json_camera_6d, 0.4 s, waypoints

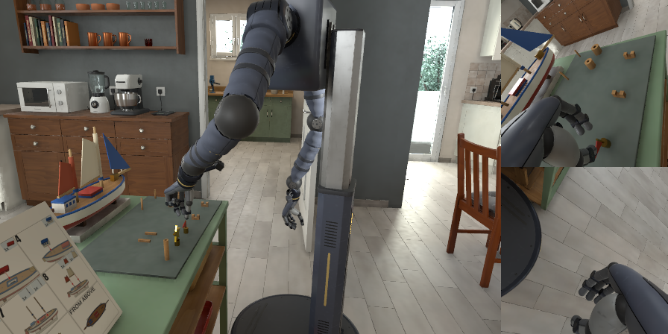R 227 278 1632, 57 80 17, -76 43 49, 31, tips 15 24 124, 21 70 125, 4 70 125, -12 70 122, -28 73 110. L -220 153 1124, -1 96 26, 63 21 -74, 22, tips 15 -29 124, 24 -65 125, 6 -66 125, -10 -40 66, -22 -39 60. Base. Camera 1286, 1 -96 -27
{"right": {"position": [0.227, 0.278, 1.632], "rotation": [-0.319, 0.405, -0.857, -0.758, 0.434, 0.487], "gripper": 0.031, "thumb": [0.015, 0.024, 0.124], "index": [0.021, 0.070, 0.125], "middle": [0.004, 0.070, 0.125], "ring": [-0.012, 0.070, 0.122], "little": [-0.028, 0.073, 0.110]}, "left": {"position": [-0.220, 0.153, 1.124], "rotation": [0.774, -0.158, 0.614, 0.634, 0.212, -0.744], "gripper": 0.022, "thumb": [0.015, -0.029, 0.124], "index": [0.024, -0.065, 0.125], "middle": [0.006, -0.066, 0.125], "ring": [-0.010, -0.040, 0.066], "little": [-0.022, -0.039, 0.060]}, "base": [0.000, 0.000, 0.000]}

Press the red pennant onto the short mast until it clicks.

{"right": {"position": [0.227, 0.278, 1.632], "rotation": [-0.319, 0.405, -0.857, -0.758, 0.434, 0.487], "gripper": 0.031, "thumb": [0.015, 0.024, 0.124], "index": [0.021, 0.070, 0.125], "middle": [0.004, 0.070, 0.125], "ring": [-0.012, 0.071, 0.122], "little": [-0.027, 0.073, 0.110]}, "left": {"position": [-0.217, 0.155, 1.129], "rotation": [0.778, -0.161, 0.607, 0.628, 0.216, -0.748], "gripper": 0.022, "thumb": [0.015, -0.028, 0.125], "index": [0.024, -0.065, 0.125], "middle": [0.006, -0.066, 0.125], "ring": [-0.010, -0.041, 0.066], "little": [-0.021, -0.039, 0.060]}, "base": [0.000, 0.000, 0.000]}
